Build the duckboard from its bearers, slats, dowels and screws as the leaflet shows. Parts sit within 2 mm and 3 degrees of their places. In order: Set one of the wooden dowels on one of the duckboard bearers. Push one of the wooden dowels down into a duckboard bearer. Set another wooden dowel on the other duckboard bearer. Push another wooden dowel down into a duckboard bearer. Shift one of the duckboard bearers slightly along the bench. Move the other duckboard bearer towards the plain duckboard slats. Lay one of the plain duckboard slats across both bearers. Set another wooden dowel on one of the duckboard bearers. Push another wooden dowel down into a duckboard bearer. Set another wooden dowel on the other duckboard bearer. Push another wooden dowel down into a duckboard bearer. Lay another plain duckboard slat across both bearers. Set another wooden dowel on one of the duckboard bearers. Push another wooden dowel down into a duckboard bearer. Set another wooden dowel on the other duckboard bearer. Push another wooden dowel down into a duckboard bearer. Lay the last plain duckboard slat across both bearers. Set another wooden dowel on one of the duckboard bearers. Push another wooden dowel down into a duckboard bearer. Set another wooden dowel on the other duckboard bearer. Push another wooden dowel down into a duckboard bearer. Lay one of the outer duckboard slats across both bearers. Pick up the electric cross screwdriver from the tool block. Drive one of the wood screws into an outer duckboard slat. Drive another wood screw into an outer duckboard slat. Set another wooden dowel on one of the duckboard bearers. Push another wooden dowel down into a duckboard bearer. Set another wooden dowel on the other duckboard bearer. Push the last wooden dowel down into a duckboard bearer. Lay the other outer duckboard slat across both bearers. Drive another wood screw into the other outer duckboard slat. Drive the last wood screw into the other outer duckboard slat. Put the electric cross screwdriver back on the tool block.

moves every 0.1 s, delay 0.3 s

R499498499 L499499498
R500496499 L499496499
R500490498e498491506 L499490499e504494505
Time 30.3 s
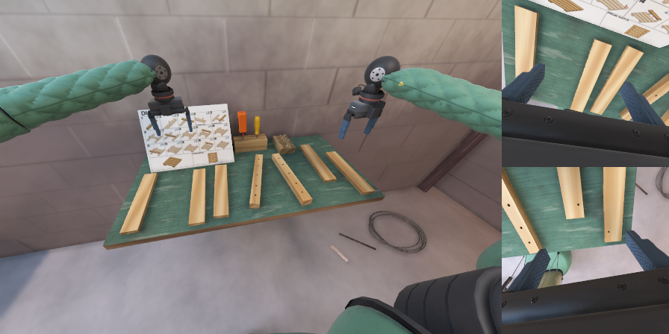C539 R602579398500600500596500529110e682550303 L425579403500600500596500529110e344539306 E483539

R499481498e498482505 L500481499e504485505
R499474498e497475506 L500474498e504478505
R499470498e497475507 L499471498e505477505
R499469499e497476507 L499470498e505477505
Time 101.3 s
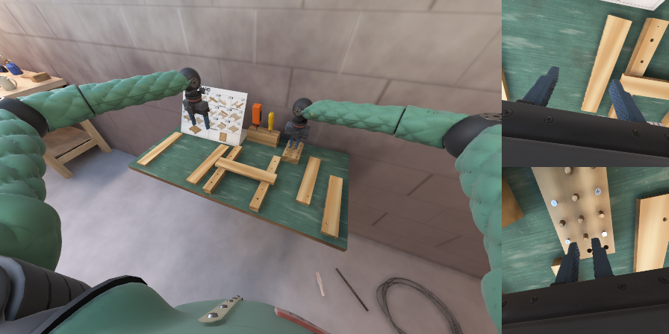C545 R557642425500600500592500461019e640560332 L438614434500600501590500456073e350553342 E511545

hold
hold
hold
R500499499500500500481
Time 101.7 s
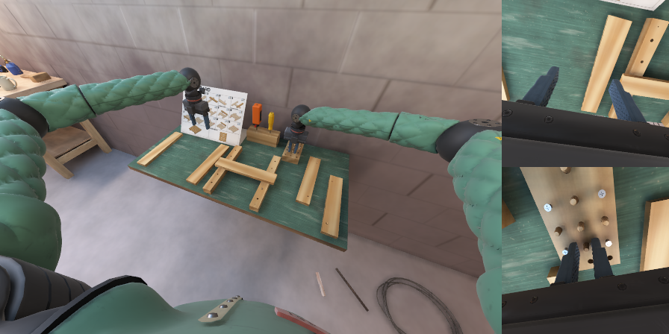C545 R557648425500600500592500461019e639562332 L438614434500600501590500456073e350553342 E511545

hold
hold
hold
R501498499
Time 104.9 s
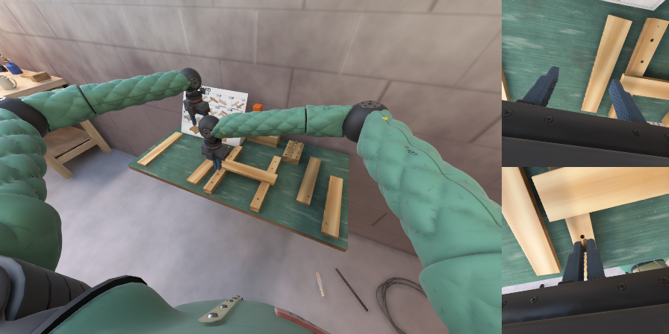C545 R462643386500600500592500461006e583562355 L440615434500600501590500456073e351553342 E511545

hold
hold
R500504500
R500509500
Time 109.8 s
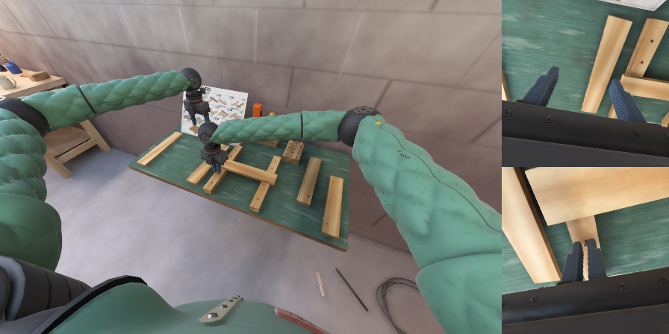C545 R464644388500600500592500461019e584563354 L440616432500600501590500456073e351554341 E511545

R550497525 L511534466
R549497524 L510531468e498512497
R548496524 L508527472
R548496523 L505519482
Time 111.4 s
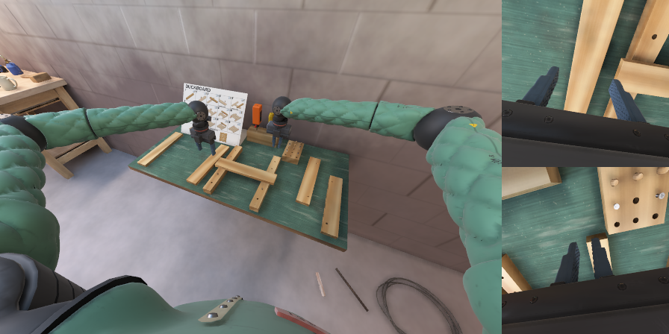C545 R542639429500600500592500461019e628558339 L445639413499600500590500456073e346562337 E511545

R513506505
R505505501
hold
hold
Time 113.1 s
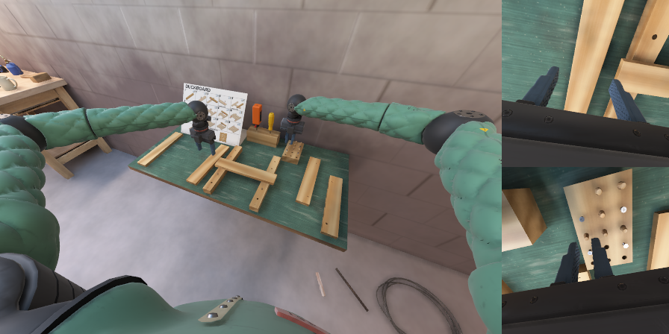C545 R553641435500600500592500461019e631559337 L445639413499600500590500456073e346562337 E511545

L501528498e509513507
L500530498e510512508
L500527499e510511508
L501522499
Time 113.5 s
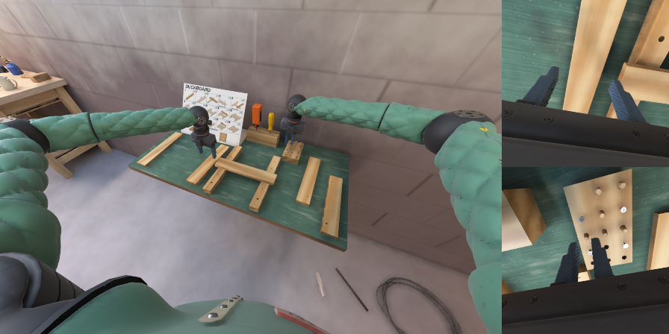C545 R553641435500600500592500461019e631559337 L445647413500600500590500456073e346565337 E511545

L501513499
hold
hold
L500498498500500500460
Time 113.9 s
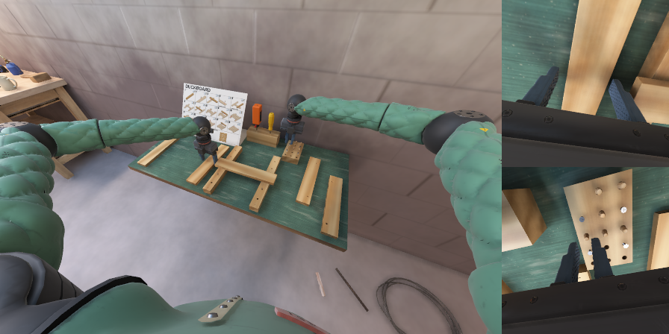C545 R553641435500600500592500461019e631559337 L445658413500600500590500456073e348568338 E511545

L500498499500500500460
L501499499500500500460
L501498499500500500460
L501499499500500501490
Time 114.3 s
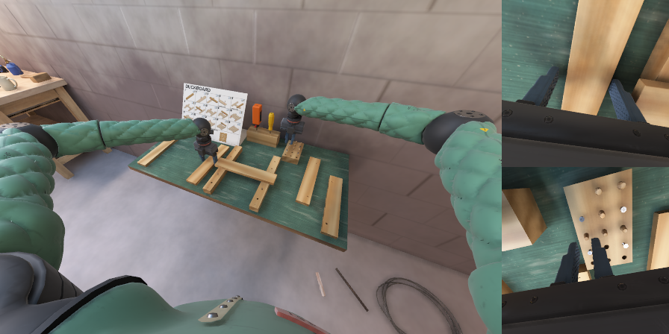C545 R553641435500600500592500461019e631559337 L445658413500600500590499456061e348568338 E511545

L500499499500500501490
L500499498500500500490
hold
hold
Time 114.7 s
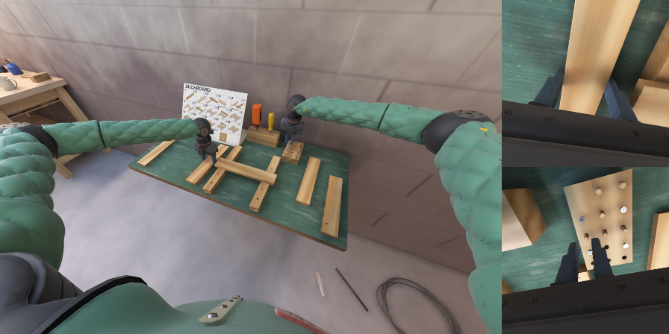C545 R553641435500600500592500461019e631559337 L445658413500600500590500456057e348569338 E511545

L501499499
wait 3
L501495499
L500490499
L500477499501500501500
L501466498
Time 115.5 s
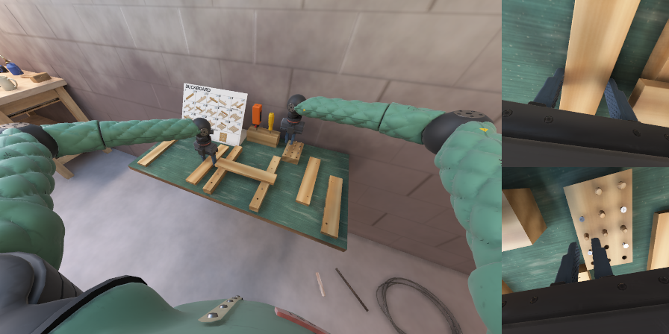C545 R553641435500600500592500461019e631559337 L445657413500600500590499456057e348568338 E511545

L505462496500503500500
L508467493500507500500
L513479488500513500500e506494507
L517490485500517500500e510497510
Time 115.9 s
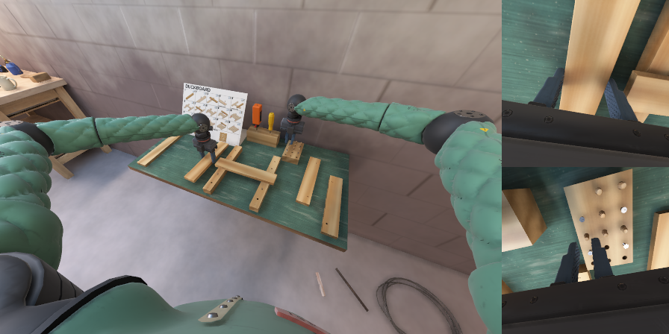C545 R553641435500600500592500461019e631559337 L446646412500600500589500455057e346565337 E511545

L519494483499519500500
L520494482500519500500
L520494482500519500500
L519495482500520500500
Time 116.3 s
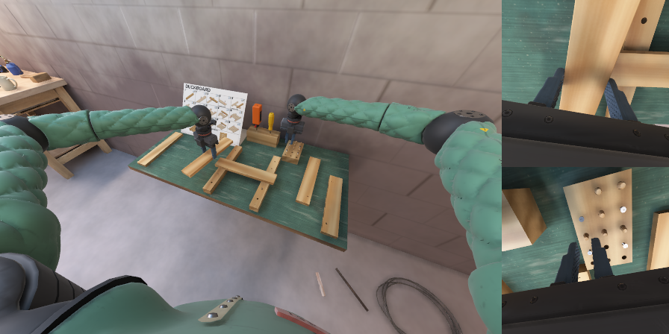C545 R553641435500600500592500461019e631559337 L452641407500600500577500436057e347563339 E511545

L519495482500520500500
L519495482500519500500
L520494482500519500500e513498512
L519494483500519500500
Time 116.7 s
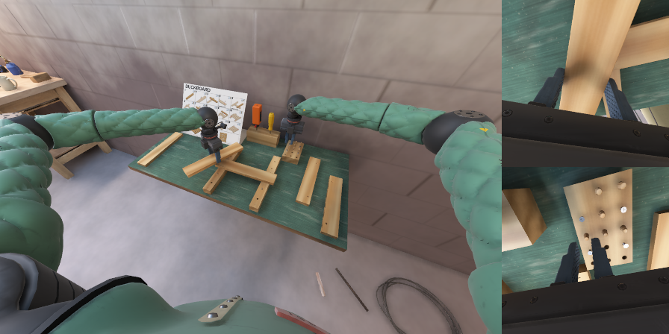C545 R553641435500600500592500461019e631559337 L459639400500600500555500417057e349563341 E511545

L519494482500519500500
L519495481500519500500
L519495482500519500500
L519495482500519500500
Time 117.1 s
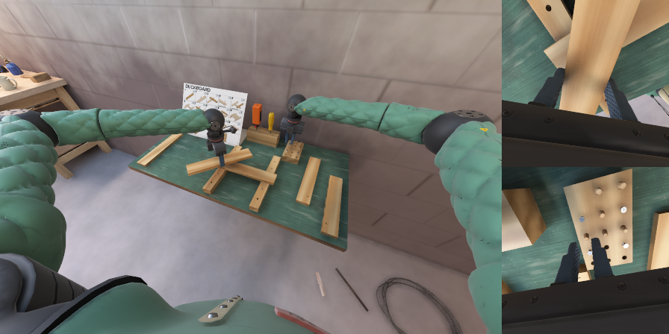C545 R553641435500600500592500461019e631559337 L466638394500600500533500406057e353561344 E511545

L519495482500519501500
L520495482500519501500
L520495482500519500500e517498513
L520494482500520500500
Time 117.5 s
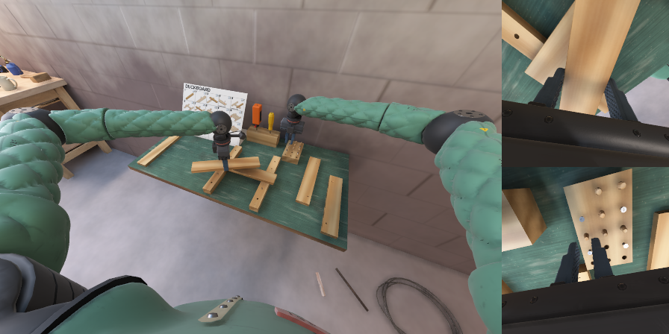C545 R553641435500600500592500461019e631559337 L475636386500600500502500400057e356562347 E511545

L519494483500519500500
L518496483499518500500
L513501487500513500500
L508505492500508500500
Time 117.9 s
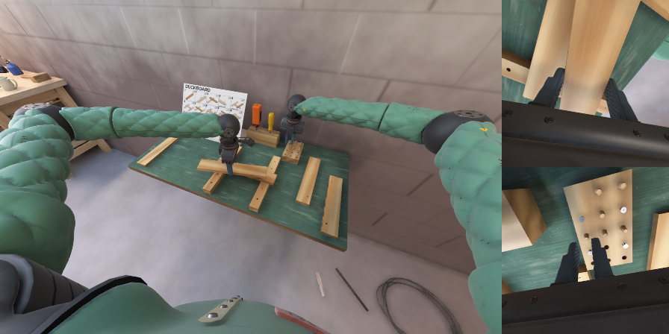C545 R553641435500600500592500461019e631559337 L482635380499600500477500403057e362561351 E511545

L503505496
hold
hold
hold
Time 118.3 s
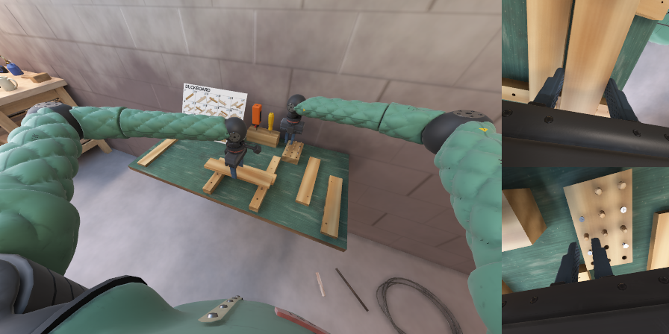C545 R553641435500600500592500461019e631559337 L487637375499600500461500408057e364562353 E511545

L501502499
L501508499
L501515499
L501519499
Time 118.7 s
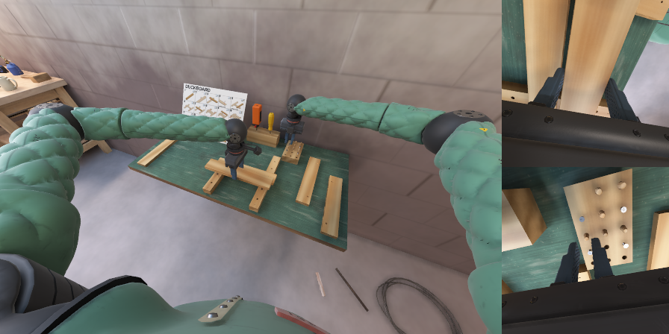C545 R553641435500600500592500461019e631559337 L487638375500600500461500408057e364562353 E511545

L500519499
L501514499501500499500
L501509499
L501507499
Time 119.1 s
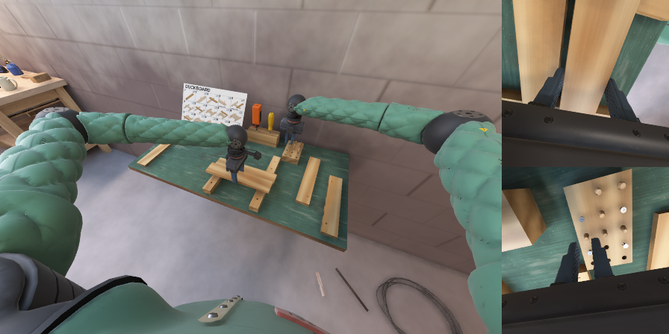C545 R553641435500600500592500461019e631559337 L487645375499600500461499408057e365566353 E511545

Le505502503
L501500499
hold
hold
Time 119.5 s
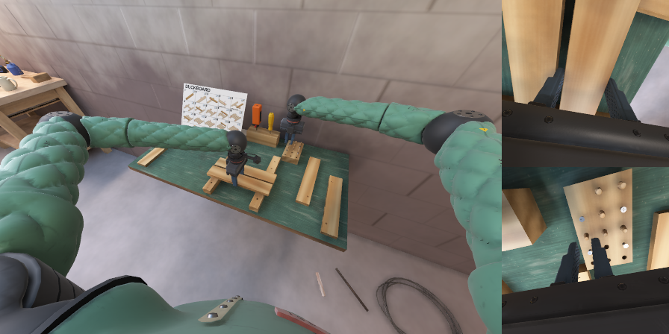C545 R553641435500600500592500461019e631559338 L487649376500600500461500408057e365568353 E511545

L500503499
L500507499
L500511498
L499514498
L499516498
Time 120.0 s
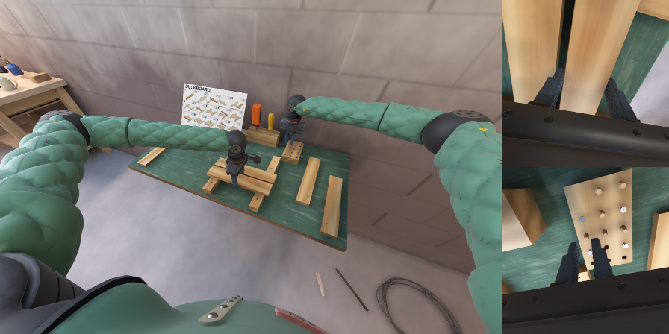C545 R553641435500600500592500461019e631559338 L487649376500600500461500408057e365568354 E511545

L499518497
hold
L499517497
hold
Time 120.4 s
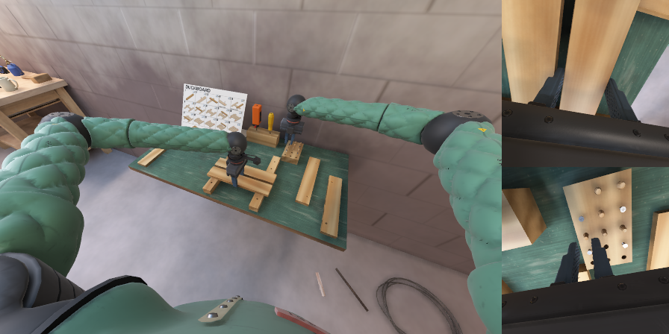C545 R553641436500600500592500461019e630560339 L487651376500600501461501408058e365569354 E511545

hold
R502506499 L500507498
R502513500 L501501499500500501510
R502517499 L501499499500500501504
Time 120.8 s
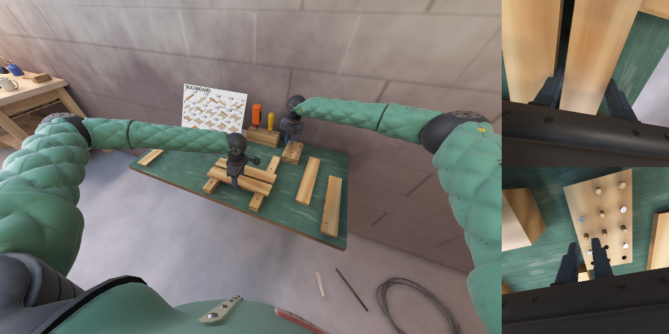C545 R553641436500600500592500461019e630560339 L487651376500600501461501408057e365569354 E511545

R501515499
R501508498
R500501498501500500481 L501496498
L500487498e503493503
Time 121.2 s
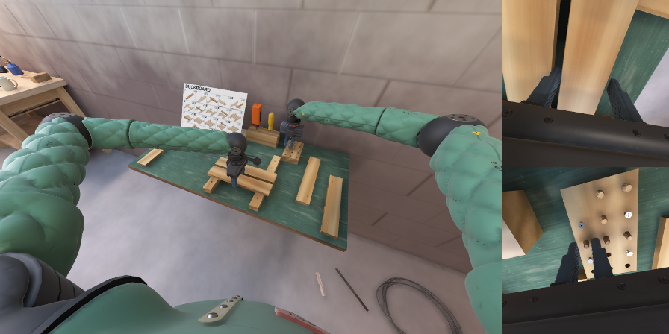C545 R553649435500600500592500461019e630563337 L487651376500600500461500408061e366569353 E511545

L499478499500499500512
R501498498 L491472504500496500500
L481475510500492500500
L467484519500487500500
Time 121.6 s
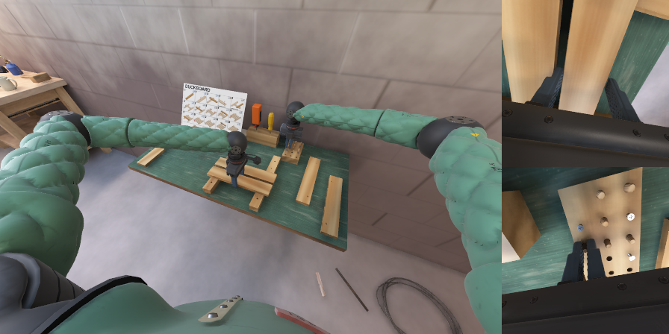C545 R553649435500600501592500461006e630563337 L486645376500600500462500407061e365566353 E511545

R500498499 L457492525500483500500
R500493499 L452497527500482500500e474497478
R501486499 L453497527500482500500e477494480
R502478499 L453496527500481500500
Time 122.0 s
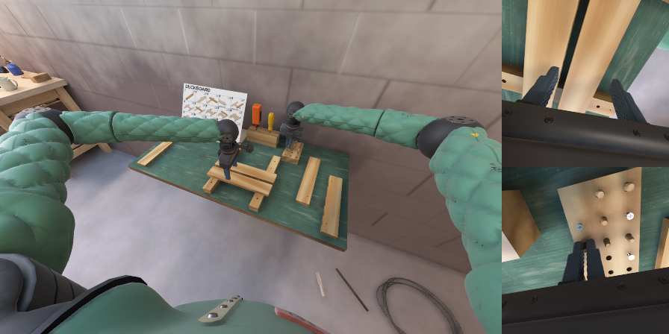C545 R553649435500600501592500461006e630563338 L473640383500600500478500402074e355563346 E511545

R501474497 L453497527500481500500
R496473491 L451497528500481500500
R489479482 L453497527500482500500
R481488470 L452497527500481501500e488496487
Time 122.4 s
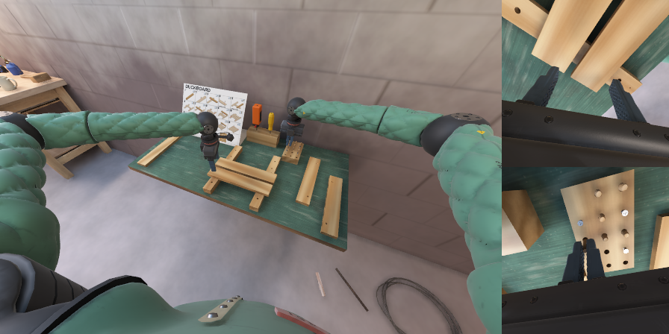C545 R553641435500600501592500461006e632559337 L453639395500600500506500400074e344561335 E511545

R474499461 L452496527500481501500
R471505456e497503502 L452496528501481501500
R471506456 L452496528501481500500
R472505457 L453496527500482500500
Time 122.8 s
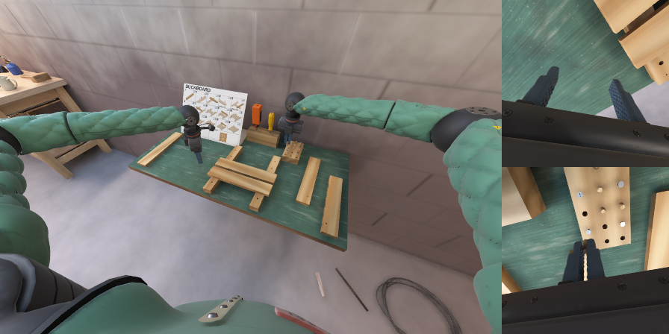C545 R546636424500600501592500461006e635557335 L433639407500600500532499405074e337559328 E511545

R473507458 L453497527500482500500
R475506462 L453497527501481501500
R479506467 L452497528501481501500e502500503
R487507478 L452496528500481500500e504499506
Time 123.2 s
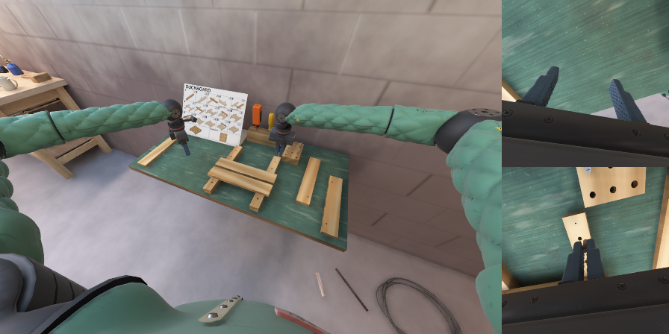C545 R533640405500600501592500461006e636557335 L410638421501600500560499420074e333559322 E511545

R494509489 L452495528500481500500
L452495527501481501500
R500501498 L452496527501481501500
L456496525501483500500
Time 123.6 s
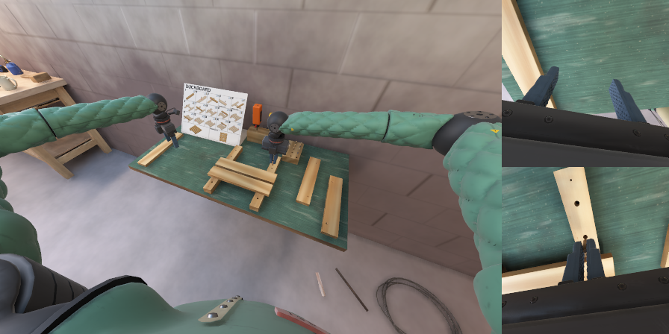C545 R528642397500600501592500461006e635559335 L392637431501600499577499437074e332558321 E511545

L462497522500485500500e511503514
L476502513500490501500e511502515
L488506506501495501500
L496505501
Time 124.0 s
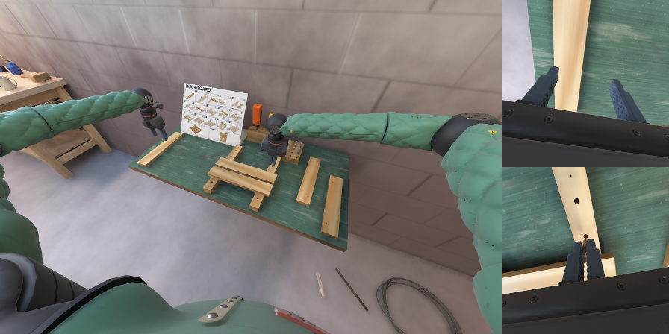C545 R528643397500600501592500461006e635560335 L374636442501600500591499458074e334559322 E511545

hold
L501498499
hold
hold
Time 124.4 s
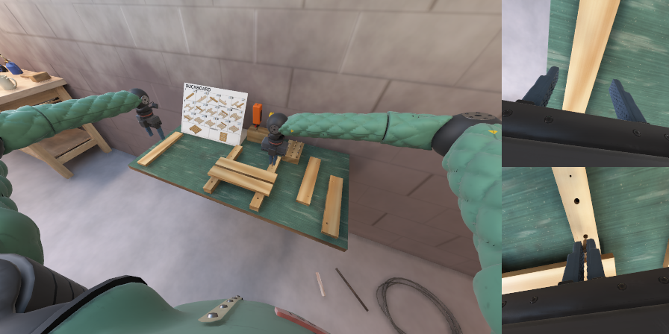C545 R528643397500600501592500461006e635559335 L370638444500600501592500462074e334558323 E511545

hold
R501504500
R502509500e491506505
R502511500
R501510499
R500510498
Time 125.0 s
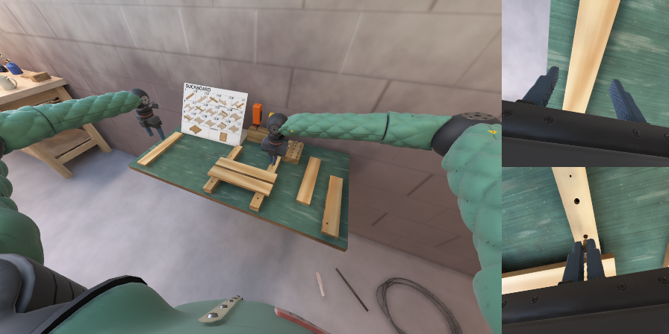C545 R528644397500600501592500461006e635560335 L370638444500600501592500462074e334558323 E511545

R501508499
R501507499
hold
hold
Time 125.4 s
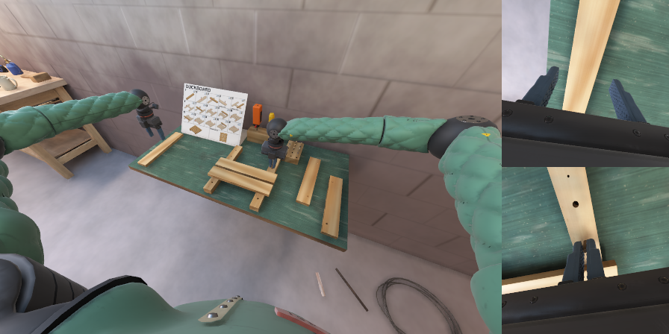C545 R528649398500600501592500461006e635562336 L370639444500600501592500462074e334558324 E511545

R501502499
R501499499500500500510
R501499499500500500509
hold
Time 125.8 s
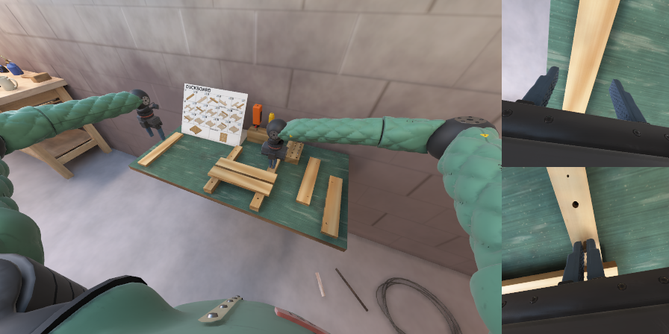C545 R528649398500600501592500461006e635562336 L370639445500600501592500462074e334559324 E511545

hold
hold
R501493499
R500490499
